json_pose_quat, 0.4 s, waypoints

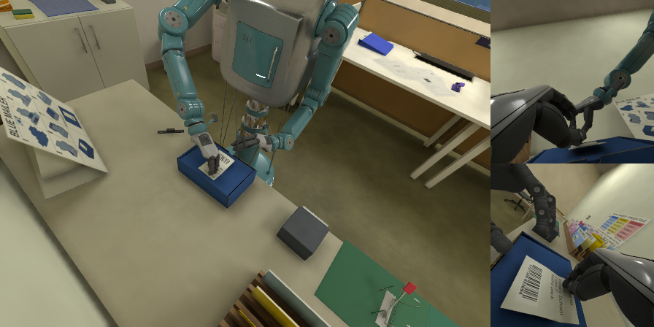R 520 131 87, 14 29 -95, 42 85 32, 0, tips 13 51 120, 21 47 124, 3 47 122. L 405 142 128, 74 -60 -30, -49 -19 -85, 30, tips 15 -24 125, 21 -70 126, 4 -70 126. Base. Camera 901 421 728, -58 -27 -77, -57 81 15
{"right": {"position": [0.520, 0.131, 0.087], "rotation": [0.039, 0.224, 0.961, 0.158], "gripper": 0.000, "thumb": [0.013, 0.051, 0.120], "index": [0.021, 0.047, 0.124], "middle": [0.003, 0.047, 0.122]}, "left": {"position": [0.405, 0.142, 0.128], "rotation": [0.121, -0.507, 0.625, -0.581], "gripper": 0.030, "thumb": [0.015, -0.024, 0.125], "index": [0.021, -0.070, 0.126], "middle": [0.004, -0.070, 0.126]}, "base": [0.000, 0.000, 0.000]}

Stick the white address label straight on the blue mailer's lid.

{"right": {"position": [0.516, 0.128, 0.090], "rotation": [0.038, 0.225, 0.962, 0.151], "thumb": [0.013, 0.042, 0.121], "index": [0.023, 0.050, 0.125], "middle": [0.003, 0.050, 0.126]}, "left": {"position": [0.410, 0.215, 0.176], "gripper": 0.084, "thumb": [0.015, 0.005, 0.125], "index": [0.021, -0.099, 0.126], "middle": [0.004, -0.099, 0.125]}}
